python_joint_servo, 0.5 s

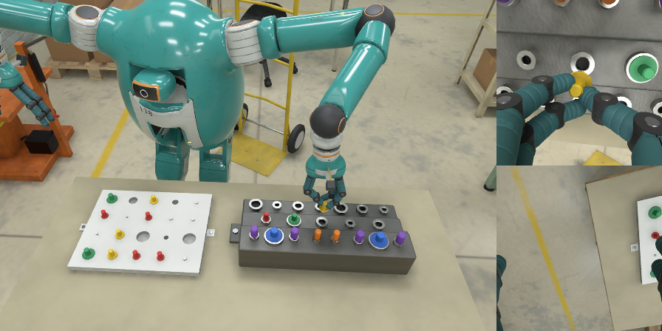R joints 95 94 -61 127 113 -95 -32, 340 -285 276, 0 0 -100, 0 100 0, 126, tips 0 -75 146, 12 74 147, -12 74 147. L joints 112 116 -117 120 -91 70 -56, 323 499 133, 4 11 -99, 17 -98 -10, 0, tips 0 8 145, 12 -12 147, -12 -1 143. Torso joints 469. Base. Camera 960 456 830, -71 -17 -69, -23 97 0
right.servo_j([1.665, 1.634, -1.060, 2.225, 1.970, -1.659, -0.550])
right.gripper.move(0.126)
right.move_thumb(0.000, -0.075, 0.146)
right.move_index(0.012, 0.074, 0.147)
right.move_middle(-0.012, 0.074, 0.147)
left.servo_j([1.960, 2.022, -2.043, 2.091, -1.583, 1.225, -0.982])
left.gripper.move(0.000)
left.move_thumb(0.000, 0.008, 0.145)
left.move_index(0.012, -0.012, 0.147)
left.move_middle(-0.012, -0.001, 0.143)
torso.move(0.469)
base.move(0.000, 0.000, 0.000)

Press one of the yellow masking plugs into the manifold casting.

right.servo_j([1.665, 1.633, -1.060, 2.224, 1.969, -1.659, -0.550])
left.servo_j([1.880, 1.944, -2.092, 2.066, -1.649, 1.093, -0.923])
left.move_thumb(0.000, -0.004, 0.139)
left.move_index(0.012, 0.004, 0.140)
left.move_middle(-0.012, 0.003, 0.141)
